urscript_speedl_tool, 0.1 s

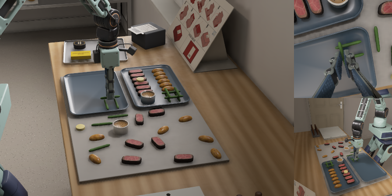R -127 840 1508, 0 100 0, 23 0 -97, 8. Base. Camera 894, 0 50 87, 100 0 0

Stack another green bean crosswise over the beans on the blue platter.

speedl(in_tool([0.003, 0.000, 0.019, 0.00, -0.01, -0.04]), a=5)
rq_move(244)
set_base([0.000, 0.000, 0.00])
